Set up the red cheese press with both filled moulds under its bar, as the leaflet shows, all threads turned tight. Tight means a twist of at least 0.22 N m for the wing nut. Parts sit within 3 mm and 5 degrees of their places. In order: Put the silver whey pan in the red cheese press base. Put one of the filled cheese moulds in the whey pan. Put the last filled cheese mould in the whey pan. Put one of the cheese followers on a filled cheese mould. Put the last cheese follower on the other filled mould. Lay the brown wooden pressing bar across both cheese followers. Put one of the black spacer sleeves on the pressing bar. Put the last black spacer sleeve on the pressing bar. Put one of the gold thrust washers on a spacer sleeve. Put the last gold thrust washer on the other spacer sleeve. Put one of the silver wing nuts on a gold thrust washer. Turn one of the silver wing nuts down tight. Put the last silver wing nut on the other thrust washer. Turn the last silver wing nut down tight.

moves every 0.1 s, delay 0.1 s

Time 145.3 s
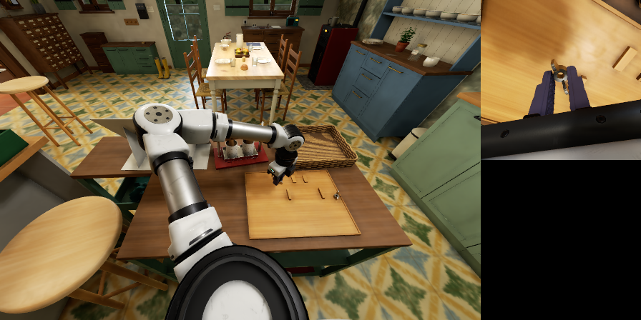C546 R538634351500600500579500562018e454552325

R489452543500530500500
R489454545500531500500
R490456546500531500500
R489458548500531500500
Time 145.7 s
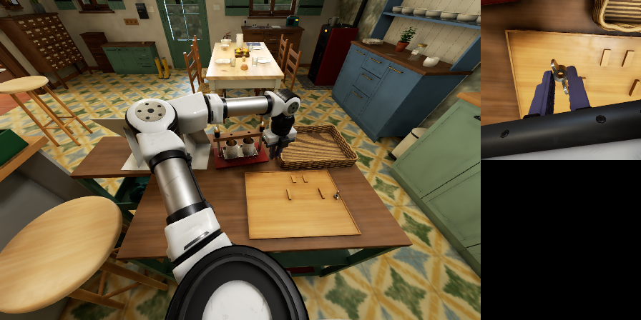C546 R534614368500600500597500525018e454550325

R488461550501531501500
R488464552501530501500
R488469552501525501500
R488476551500519500500
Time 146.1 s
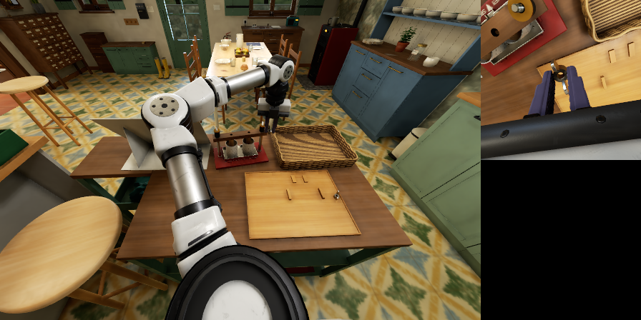C546 R530598389500600500598500482018e462549328

R490486541501511500500
R493494529501505500500
R497499515
R499500506
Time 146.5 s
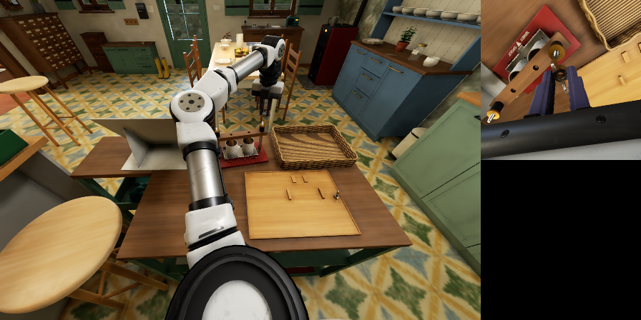C546 R526590405501600500593499465018e474549333

hold
hold
R501509500
R501517500
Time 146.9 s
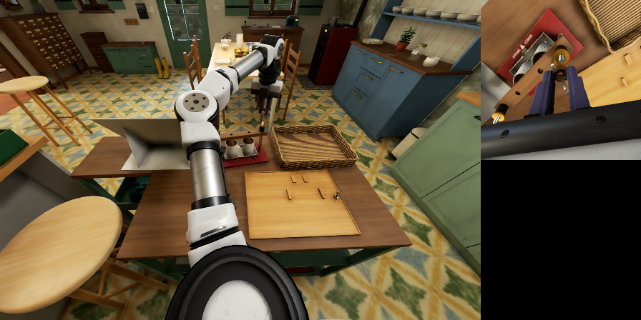C546 R526590407500600501593500464018e475549333

R500521500500500501500
R499517500
R500513500
R500510500
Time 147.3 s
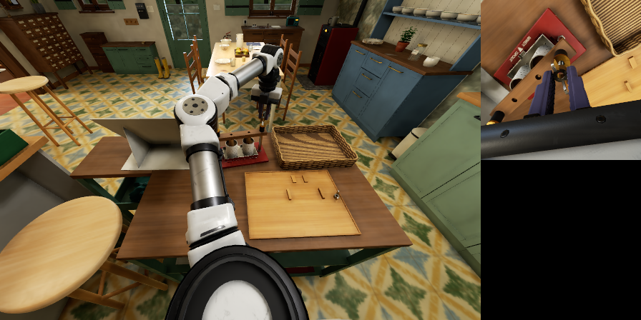C546 R526597407500600501593501464018e474552334

R500510500
R500511500
R500507500
hold
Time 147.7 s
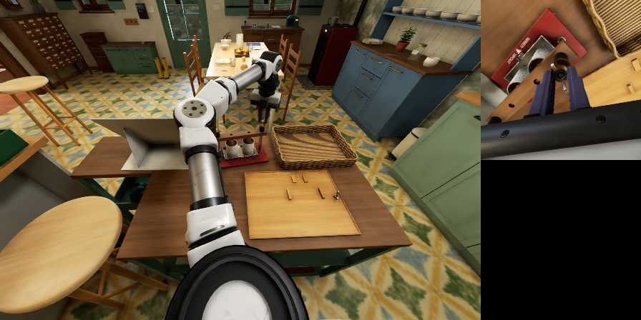C546 R526602407499600501593501464018e473554334

hold
R500502500500523500500
R500502500500547500500
R500502500499559500500
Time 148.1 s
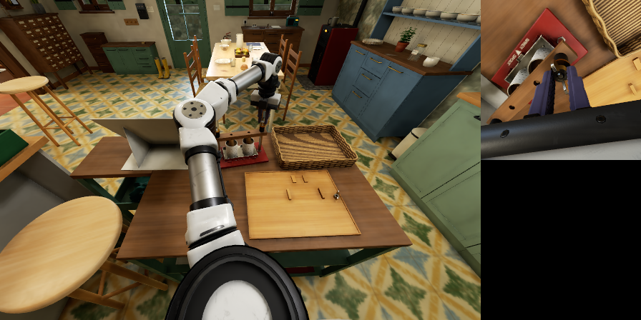C546 R526602407500600501589501455018e472555334

R500502500499556500524
R500502500499537500500
hold
R501502500500503500500
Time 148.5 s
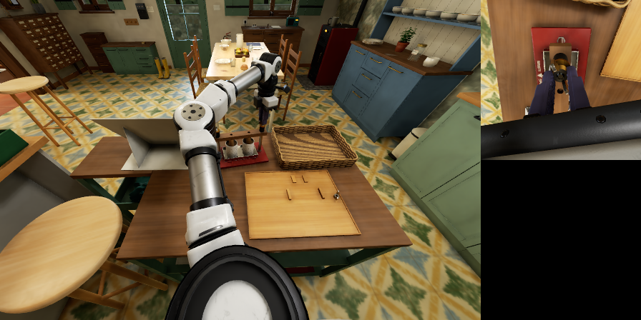C546 R526602407500600501538501408018e472556335

hold
hold
hold
hold
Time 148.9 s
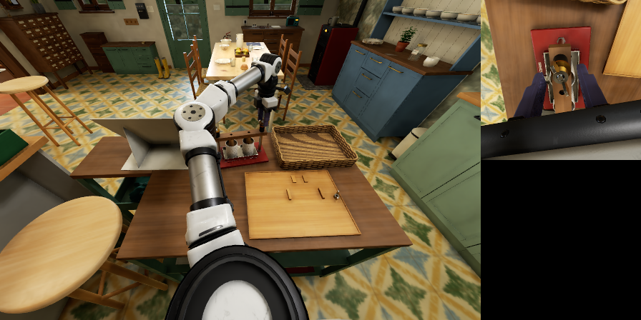C546 R526603407500600501536501407042e472557335

R498499500500499500500
R489499500500495500500
R479498501500490500500
R476498507500487500500
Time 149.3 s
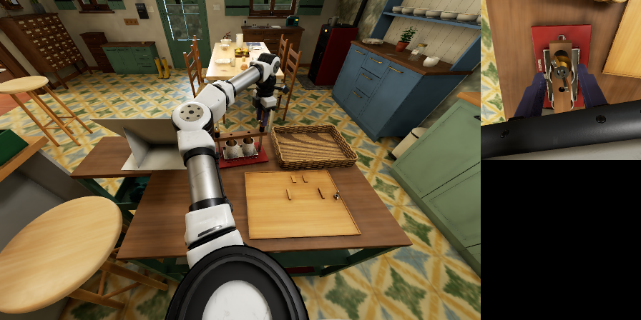C546 R523603407500600501540501408042e471556334

R479499513500487500500
R489501518500487500500
R497501520500487501500
R506501518500487501500
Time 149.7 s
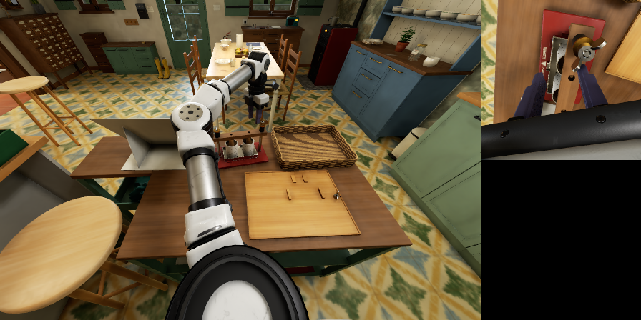C546 R516602413500600501557500418042e471557334

R512501514500487500500
R517500509501486500500
R520500503501486500500
R520500493500487500500
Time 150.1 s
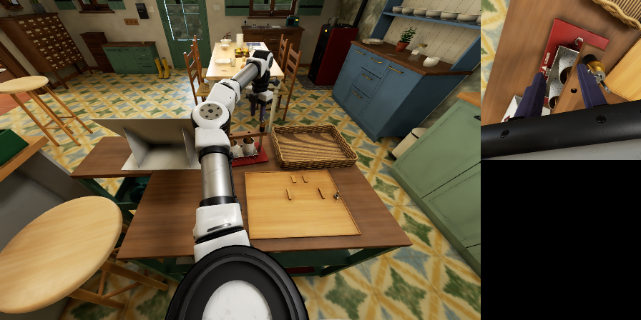C546 R521602418500600500571500430041e481558337

R515500484500487500500
R506500478500487500500
R496499476500487500500
R489499476500487500500
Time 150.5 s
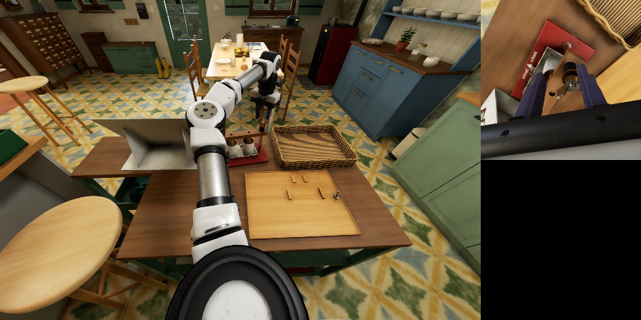C546 R526602411499600501583501444041e478556336

R485500478500487500500
R480500486500487500500
R477500495499487500500
R478500506499487500500
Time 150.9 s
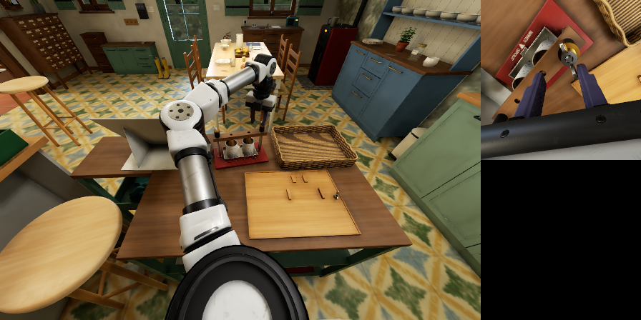C546 R519602404499600501592501461042e466554332

R482500513499487500500
R491500518500487500500
R501501518500487500500
R508501517500486500500
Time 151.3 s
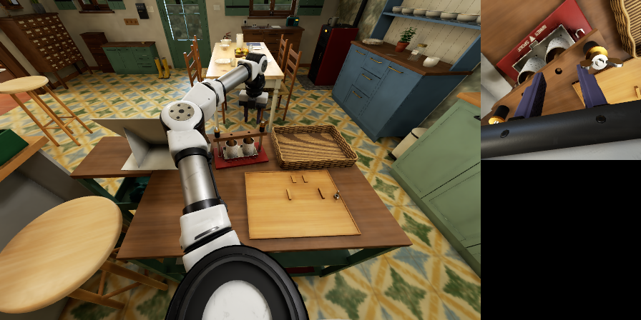C546 R514602409500600500598500478042e466555332

R513501515500486500500
R519500507500487501500
R523500498501487501500
R519500487501487500500
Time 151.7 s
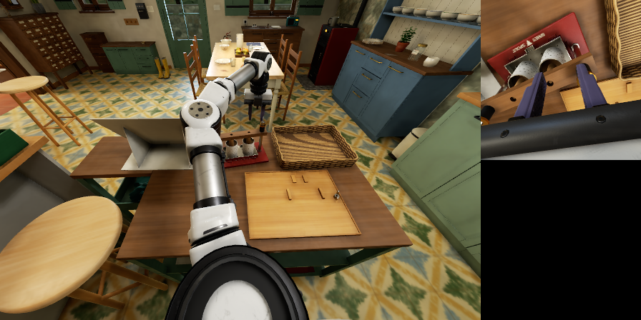C546 R520602413499600499600501498041e475556335

R513500479500487499500
R507500475500487500500
R503499474500487500500
R494499476500487500500
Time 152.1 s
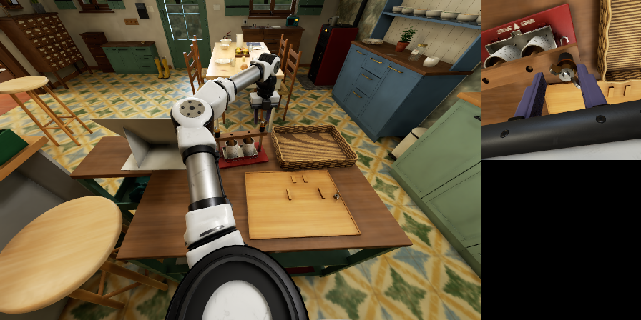C546 R524603405499600500599501516042e471554333

R485500482500487500500
R479500491499487500500
R478500499499487500500
R481500508499487500500
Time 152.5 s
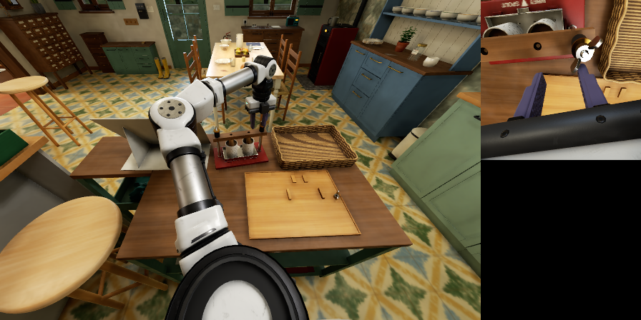C546 R519603399499600500594500534042e462551329

R487500514500487500500
R494500519500487500500
R499501520500487501500
R510501517500487500500
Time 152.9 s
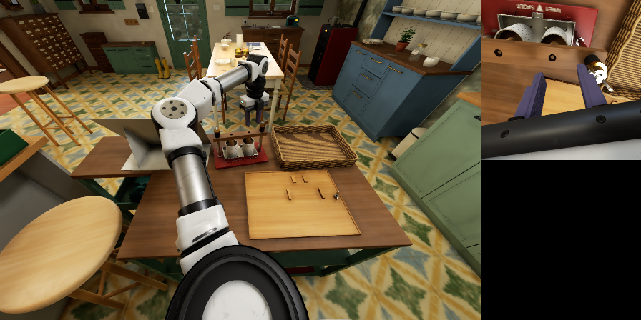C546 R514602405500600500586500551041e463552330

R519501512500486500500
R523500502500487500500
R523500493501487500500
R522500486501487500500
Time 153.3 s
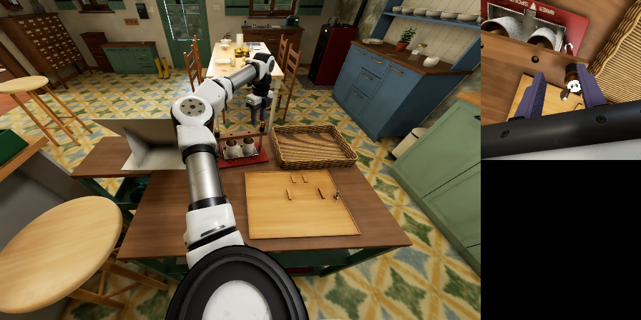C546 R521603408500600499575501566041e471553333

R520500482500487500500
R512499478500487500500
R501499476500487500500
R490500479500487500500
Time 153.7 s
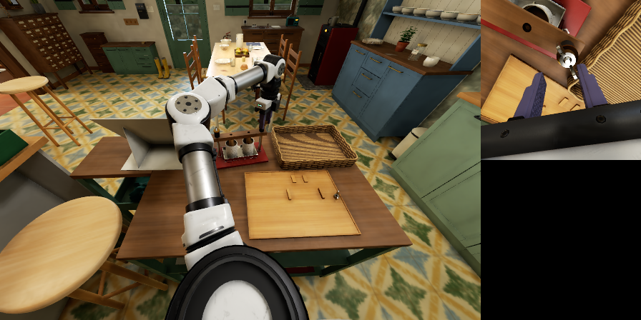C546 R527603401499600500561500580042e470550332

R484500485499487500500
R481500495499487500500
R481500504499487500500
R483500511500487500500
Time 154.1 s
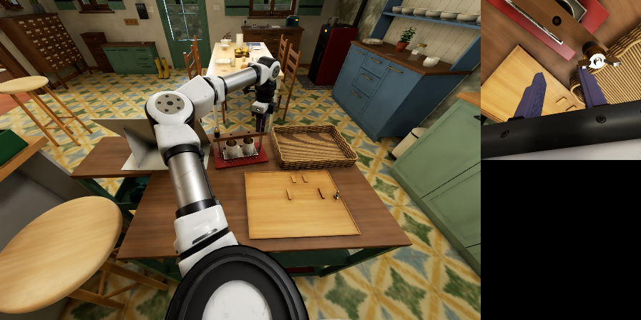C546 R521603396500600500545500589042e462548328

R485500515500486500500
R494500519500486500500
R506501520500487500500
R517501516500487500500
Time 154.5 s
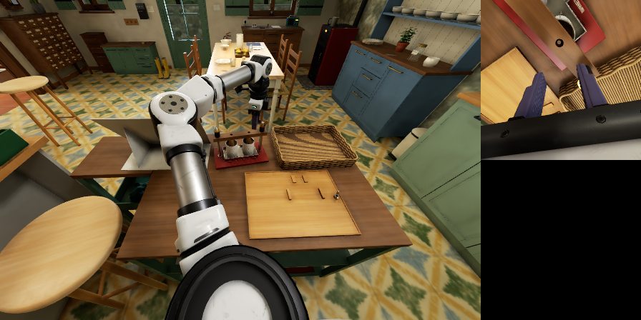C546 R518603402500600499527501596041e463548329

R523501509500487500500
R526500502500487500500
R526500498501487500500
R521500490501487500500
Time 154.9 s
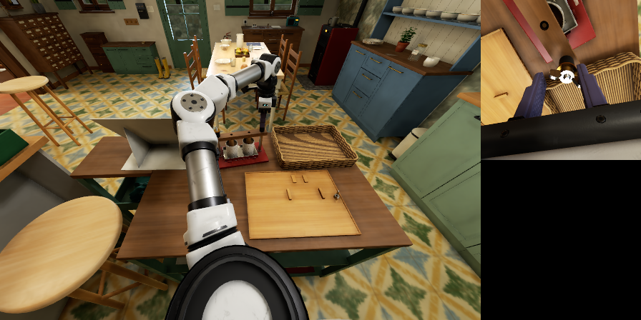C546 R526603405500600499509501600042e472549332

R515500486500488500500
R505501497
R497501512500497500500
R487502515
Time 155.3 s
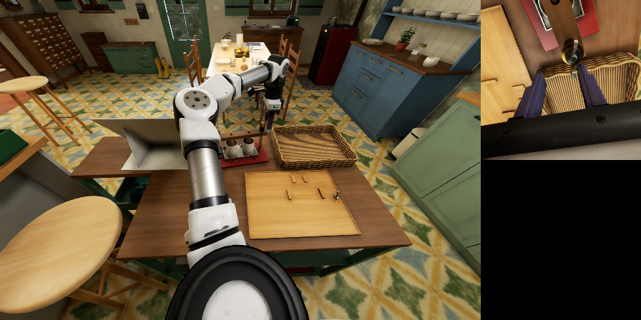C546 R531603403500600500495500600042e474548333

R482502510
R486501504
R494500501
hold
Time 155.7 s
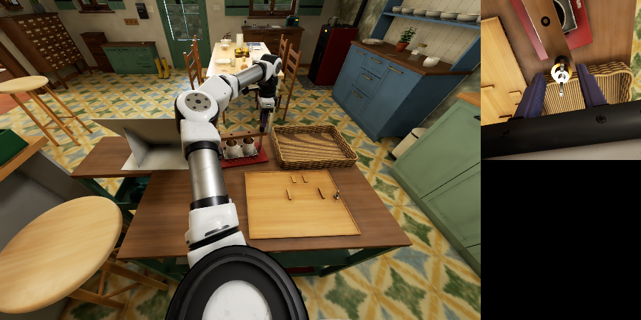C546 R526604407500600500494500600042e474549333

R500500500500500500460
R500500500500500500460
R500500500500500500460
hold
R500500500500500500467
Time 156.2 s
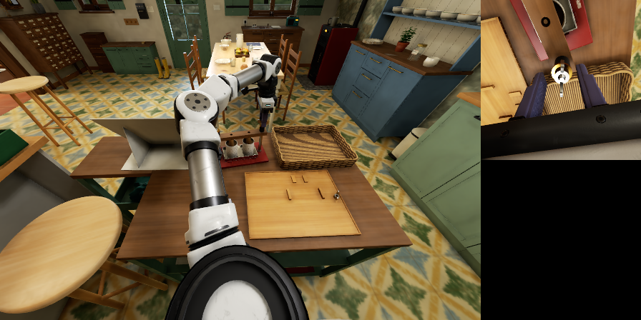C546 R526604407500600500494500600033e474549333

R500500500
hold
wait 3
R500500499499523499500
R500500499499545499500
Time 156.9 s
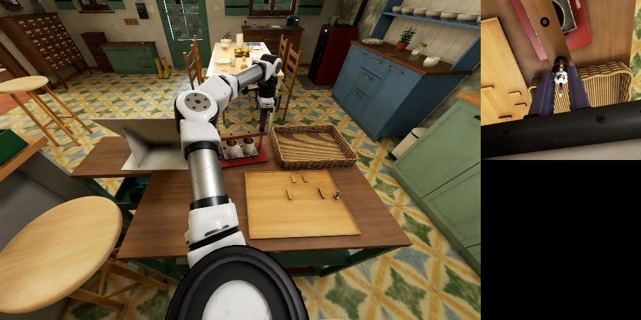C546 R526604407500600500494500600018e474549333

R500500499499557499500
R500500499500558500500
R500500499500558500500
R500500499499558499500
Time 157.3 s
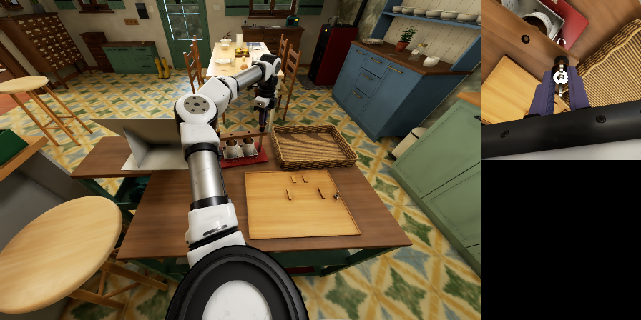C546 R526604407500600500560500580018e473552333

R500500498499558499500
R500500498499558499500
R500500498500558500500
R499500498499556500500
